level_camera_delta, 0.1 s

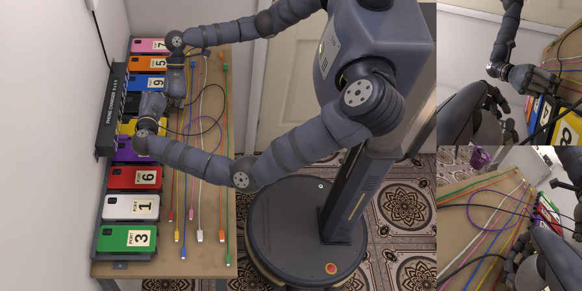R -132 1122 956, -10 99 -7, 9 -6 -99, 0, tips 19 41 107, 19 53 108, 7 45 62, -10 43 56, -22 42 51. L -212 1022 883, -39 62 68, -50 49 -72, 1, tips 17 -35 107, 18 -59 108, 6 -43 74, -10 -40 66, -21 -39 59. Base. Camera 1144, 0 82 58, 100 0 0

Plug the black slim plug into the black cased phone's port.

R499499501505501500500t500511493i502490494m500500500r499499500l500500500 L500500500500500500501t500501500i500500501m500500500r500500499l500500499 B500500500
